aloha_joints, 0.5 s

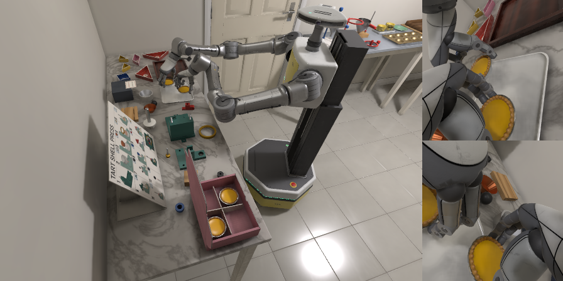R joints 69 24 -40 64 62 -69 -21, 837 -62 860, 15 -9 -98, 51 86 0, 72, tips 11 5 134, 25 92 135, 7 94 136, -11 44 66. L joints 71 31 -64 98 42 -80 50, 718 -2 861, 8 15 -98, -90 44 -1, 70, tips 12 -8 134, 26 -93 135, 7 -95 135, -11 -45 66. Torso joints 588. Base. Camera 446 1183 1680, 6 -69 -73, -99 -11 3
[1.237, 0.538, -1.114, 1.711, 0.732, -1.388, 0.870, 0.68, 0.012, -0.008, 0.134, 0.026, -0.093, 0.135, 0.007, -0.095, 0.135, -0.011, -0.045, 0.066, 1.210, 0.412, -0.693, 1.118, 1.088, -1.200, -0.361, 0.69, 0.011, 0.005, 0.134, 0.025, 0.092, 0.135, 0.007, 0.094, 0.136, -0.011, 0.044, 0.066, 0.588, 0.000, 0.000, 0.000]

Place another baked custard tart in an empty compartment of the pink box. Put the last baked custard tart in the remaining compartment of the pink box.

[1.350, 0.672, -0.985, 1.773, 1.007, -1.374, 0.599, 0.52, 0.012, -0.013, 0.134, 0.026, -0.091, 0.135, 0.007, -0.092, 0.135, -0.011, -0.044, 0.066, 1.282, 0.511, -0.622, 1.293, 1.145, -1.385, -0.257, 0.54, 0.010, 0.010, 0.134, 0.025, 0.089, 0.135, 0.007, 0.090, 0.135, -0.011, 0.044, 0.067, 0.587, 0.000, 0.000, 0.000]
